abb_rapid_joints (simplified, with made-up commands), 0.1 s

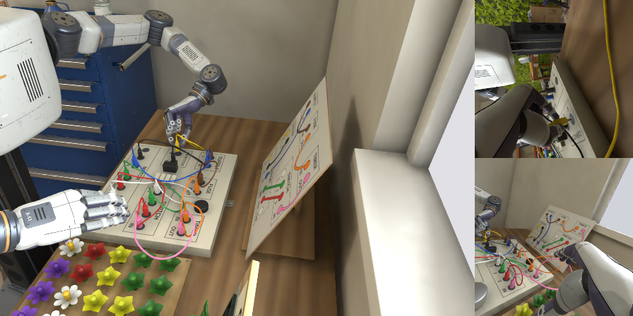R joints 15 64 -7 120 108 -51 -15, 463 -207 187, 4 56 -83, 67 60 44, 96, tips 15 -12 123, 21 106 124, 4 106 125, -13 107 122, -28 104 102. L joints 62 72 -79 104 138 -76 -161, 401 224 65, 26 -72 -64, 94 34 1, 1, tips 16 -35 124, 16 -57 125, 7 -45 63, -10 -43 56, -22 -42 51. Torso joints 617. Base. Camera 850 -546 661, -26 76 -60, 94 34 2
T_ROB_R: MoveAbsJ [14.6,64.4,-7.3,119.6,108.1,-51.5,-15.0], v10, fine, tool0;
T_ROB_R: g_MoveTo 96.0;
T_ROB_R: Set_thumb [14.9,-12.1,123.1];
T_ROB_R: Set_index [21.1,105.7,124.2];
T_ROB_R: Set_middle [4.0,106.4,125.3];
T_ROB_R: Set_ring [-12.5,106.7,121.6];
T_ROB_R: Set_little [-28.1,104.4,102.2];
T_ROB_L: MoveAbsJ [61.5,72.1,-78.9,104.5,138.0,-76.0,-161.0], v10, fine, tool0;
T_ROB_L: g_MoveTo 0.7;
T_ROB_L: Set_thumb [16.2,-35.4,124.3];
T_ROB_L: Set_index [16.0,-57.0,125.1];
T_ROB_L: Set_middle [6.6,-45.0,62.6];
T_ROB_L: Set_ring [-10.1,-43.3,55.7];
T_ROB_L: Set_little [-21.8,-41.8,51.0];
Set_torso [616.8];
Set_base [0.0,0.0,0.0];

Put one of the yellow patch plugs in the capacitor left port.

T_ROB_R: MoveAbsJ [14.7,64.4,-7.4,119.6,108.1,-51.5,-14.9], v10, fine, tool0;
T_ROB_R: Set_thumb [14.9,-12.0,123.1];
T_ROB_R: Set_index [21.1,105.6,124.2];
T_ROB_R: Set_ring [-12.6,106.7,121.6];
T_ROB_L: MoveAbsJ [61.1,72.0,-79.0,104.2,138.1,-75.7,-161.3], v20, fine, tool0;
T_ROB_L: g_MoveTo 0.0;
T_ROB_L: Set_thumb [18.2,-57.9,114.8];
T_ROB_L: Set_index [20.0,-35.5,115.1];
T_ROB_L: Set_middle [6.5,-44.7,63.2];
T_ROB_L: Set_ring [-10.2,-43.6,55.5];
T_ROB_L: Set_little [-21.5,-41.8,51.0];
Set_base [0.0,-0.1,0.0];
